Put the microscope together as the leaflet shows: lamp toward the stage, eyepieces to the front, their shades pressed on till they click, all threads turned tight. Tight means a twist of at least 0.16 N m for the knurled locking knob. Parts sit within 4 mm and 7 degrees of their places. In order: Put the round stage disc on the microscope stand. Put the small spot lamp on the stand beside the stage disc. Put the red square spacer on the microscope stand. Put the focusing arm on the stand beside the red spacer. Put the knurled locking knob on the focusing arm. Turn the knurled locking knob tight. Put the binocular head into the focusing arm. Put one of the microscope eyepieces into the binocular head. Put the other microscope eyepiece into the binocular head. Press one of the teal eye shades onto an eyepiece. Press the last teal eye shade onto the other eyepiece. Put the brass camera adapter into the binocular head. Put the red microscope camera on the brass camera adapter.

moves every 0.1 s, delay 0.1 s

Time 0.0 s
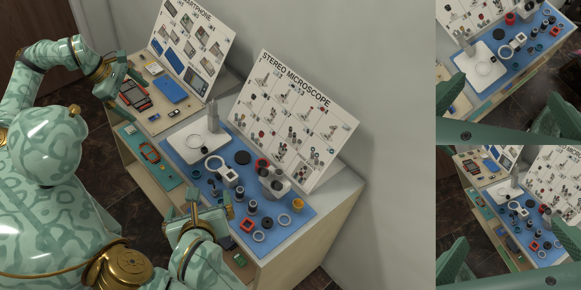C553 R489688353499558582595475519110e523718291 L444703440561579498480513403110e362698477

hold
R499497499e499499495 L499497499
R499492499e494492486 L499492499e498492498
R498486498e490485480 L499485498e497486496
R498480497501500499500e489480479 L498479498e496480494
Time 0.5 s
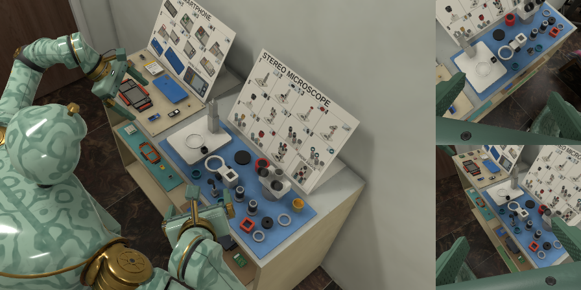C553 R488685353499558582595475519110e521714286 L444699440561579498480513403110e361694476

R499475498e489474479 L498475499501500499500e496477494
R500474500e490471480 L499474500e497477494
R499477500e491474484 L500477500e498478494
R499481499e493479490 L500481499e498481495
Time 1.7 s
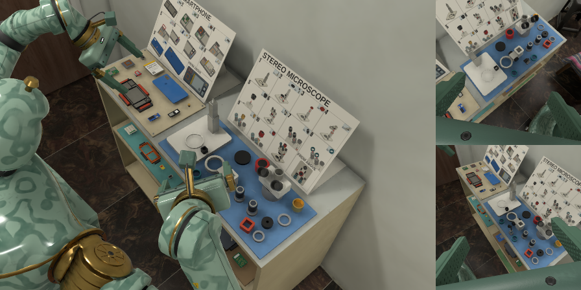C553 R488659353499557582595475519110e511685270 L444673440562579499480514403110e357669470

R500485500e495483494 L500485500e499486496
R500482500e494479493 L500482500e499483496
R500481500e494476492 L499481500500500500500e498482495
R500483500e494479493 L499484500e497483496
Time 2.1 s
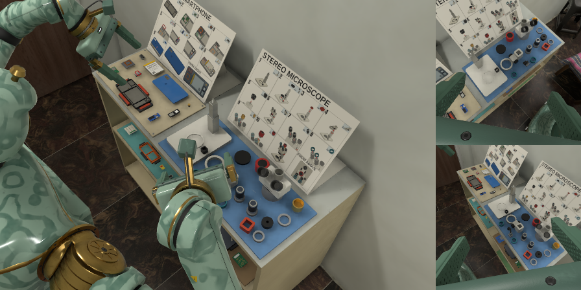C553 R488652353499557582595475519110e509677267 L444666440562579498480514403110e357662468

R501487500499501500500e496485497 L500488501e498485496
R501494501e498491498 L501494501
R500499501500500501500e499498499 L501499501
Re499500498 L500501501500500501500
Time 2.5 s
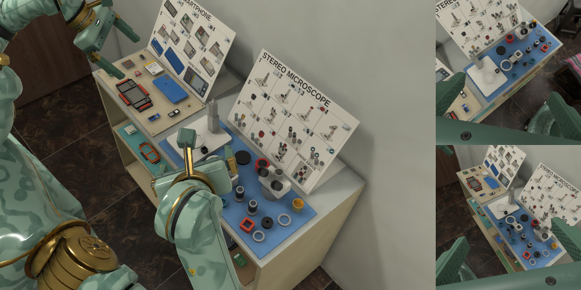C553 R488649353499558582595475519110e508673266 L444663440562579498480514403110e356659467

R500498500500500500500
L499498499500500500500
R499499499
B502502501
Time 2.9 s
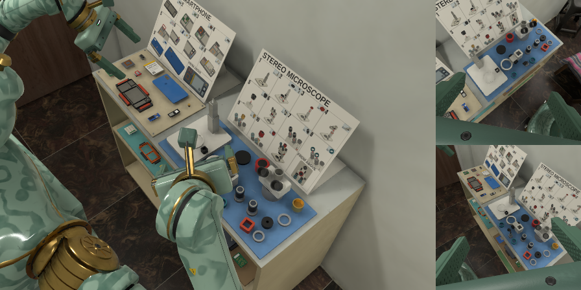C553 R488648353499558582595475519110e508672265 L444663440561579498480513403110e356659467

B506505503
B511510505
B517514507
B521518508
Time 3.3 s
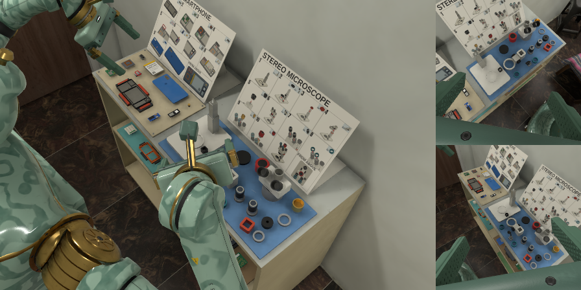C553 R488648360497558582595475520110e509672273 L443663447561579499481514403110e355659473

B524521510
B526523511
B527524511
B527523511
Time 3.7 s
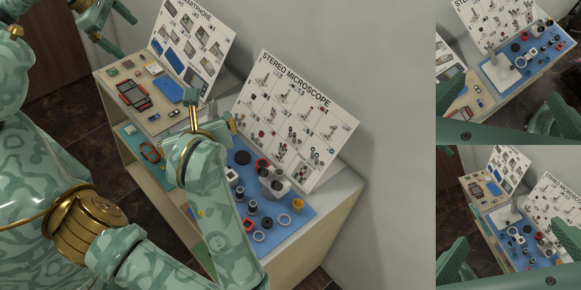C553 R488649378495558581594476523110e511672291 L440663463561579501484513402110e351659486

B526522511
B524520510
B520517508
B515513506
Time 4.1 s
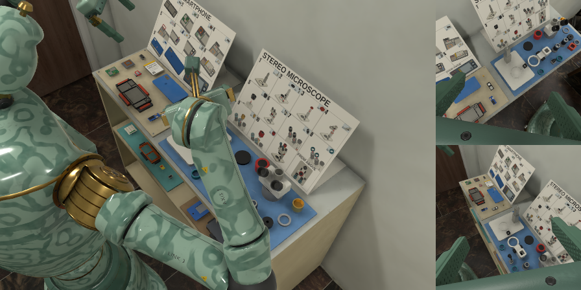C553 R487649395493558581593476526110e513672308 L437663479561579503487513402110e347659498

B509508504
hold
hold
hold
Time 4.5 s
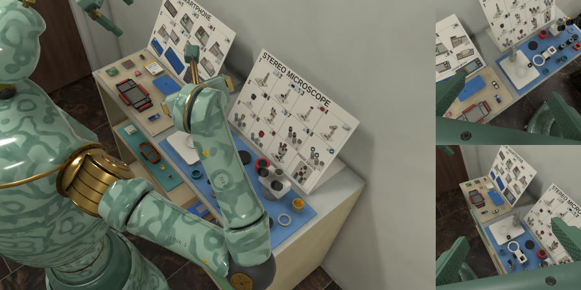C553 R487649398492558581593475527110e513672312 L436663481561579503488513402110e346659501

hold
hold
hold
R497500501501498500500
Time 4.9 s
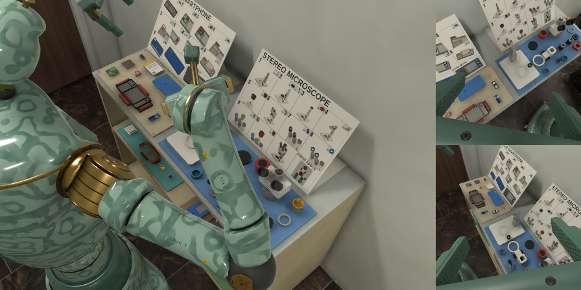C553 R487649398492558581593476527110e513672312 L436663482561579503488513402110e346659501

R494500505501494501500
R489500509502490501500
R485499512504487502500
R481498514506483504500e503506508
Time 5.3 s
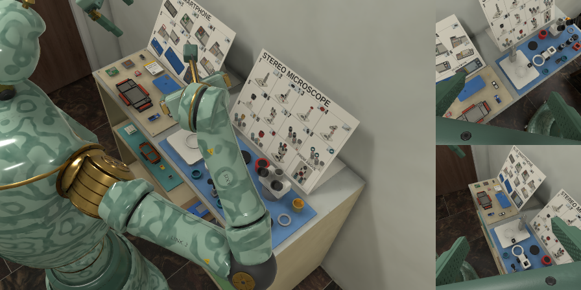C553 R483649402480555581589476538110e514673314 L436663481561579503488513402110e346659501

R477497517508481506500e503506508
R474494519511479507500e503505509
R473490520513479510500e504506511
R475485521515481514500e504507513
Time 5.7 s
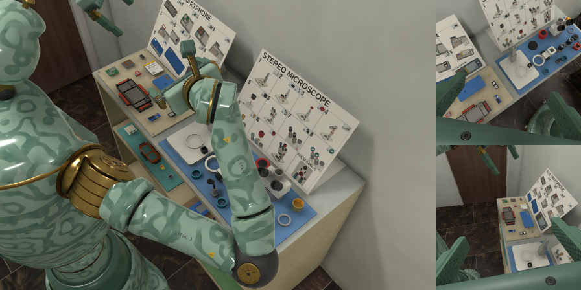C553 R472646410451540577577478560110e515674317 L436663481561579503488513402110e346659501

R478482523517483517500e504508514
R484479526518487520500e504508514
R494480531517493523500e504507514
R504483536515500525500e504506513
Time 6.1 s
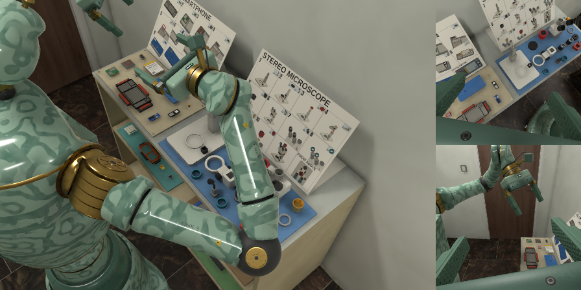C553 R465638421430505571569482570110e517677324 L436663481561579503488513402110e346659501

R515491542512507525500e503506515
R524502547507513524500e503506515
R531517551501518521500e503504515
R536535552495522518500e503504515
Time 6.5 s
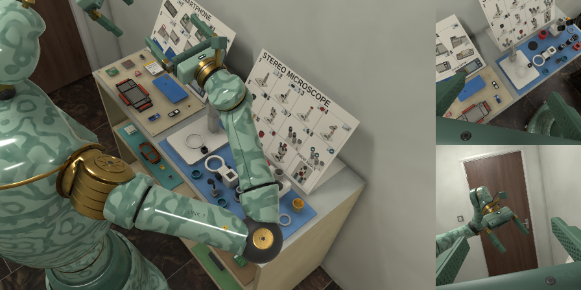C553 R475638440446475580583501556110e519679330 L436663481561579503488513402110e346659501

R539552550489525513500
R538569544483525508500e502501513
R535580534479525503500e502499511
R530589523474523499500e502499511
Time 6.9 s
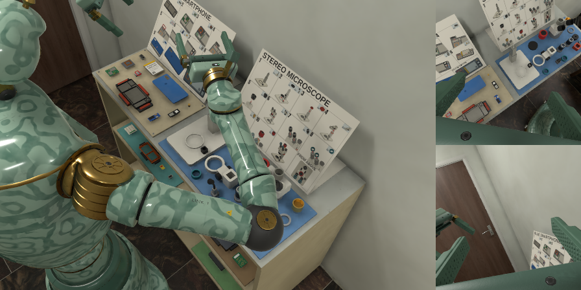C553 R491665460480488597595522522110e520680336 L436663481561579503488513402110e346659501

R527590512472520496500e502498511
R522588501472516493500
R518581492472513492500
R515572485474510492500
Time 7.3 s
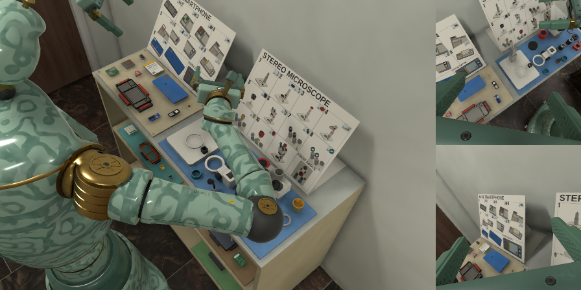C553 R501702462506528596598516489110e520680341 L436663481561579503488513402110e346659501

R511560482477507492500
R509547482481504493500
R507534485485503495500
R504521490490502497500
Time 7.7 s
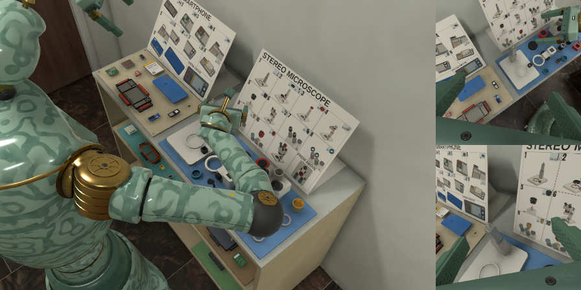C553 R506724455517552584598502479110e521680343 L436663481561579503488513402110e346659501

R501509495
R500502498
R500500499499500500500
hold
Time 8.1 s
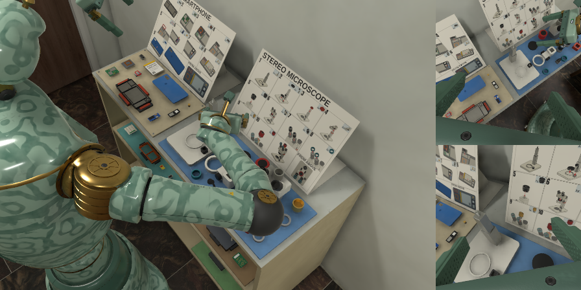C553 R506726454518556581598500479110e521680343 L436663481561579503488513402110e346659501

R499499500
R499503500500501500500 L496500503
R501511500500504500500 L489500508
R502517500499508500500 L481499513
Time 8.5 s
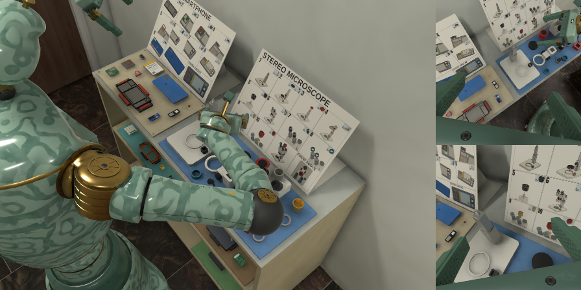C553 R506728454520556580597500476110e520681344 L434663483561579503488513402110e344659501

R503519500499512500500 L477500517
R503518500499515500494 L478500516
R503517500499517501500 L482500513
R502516499499518501494 L489499508
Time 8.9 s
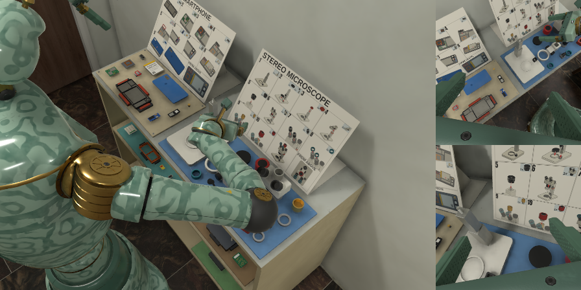C553 R508736454535558574590500457104e518689350 L425663490561579503488514402110e334661499

R502516498498518501500 L495499503
R503515498498518501496e492516520
R504516497498518501500e491515520
R504515497499518501496
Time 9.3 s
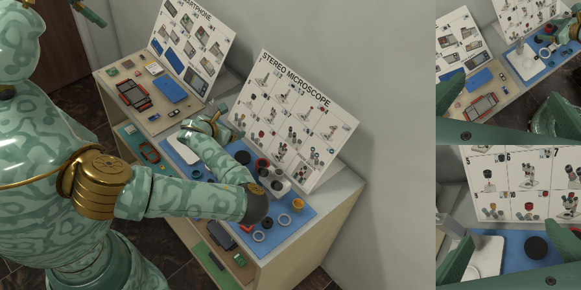C553 R509744453552561560576501434095e515696358 L424663491561579503488514402110e333661499

R504515497499518501500 L500500500
R504515497499517501496
R504515497498517501500
R504515497499518501495
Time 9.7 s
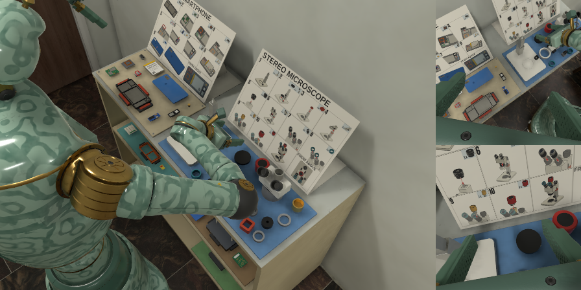C553 R511750452564563544556501417087e509704365 L424663491561579503488514402110e333661499

R503515497499518501500
R504515497499518502495
R505516497499517502500
R505518497500517501497
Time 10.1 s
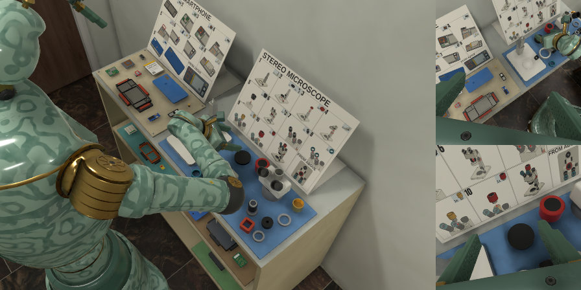C553 R513758451571566525532501405077e502711372 L424663491561579503488514402110e333661499

R505518497500516501500
R506519498500513501500
R508520499500507501500
R506516499
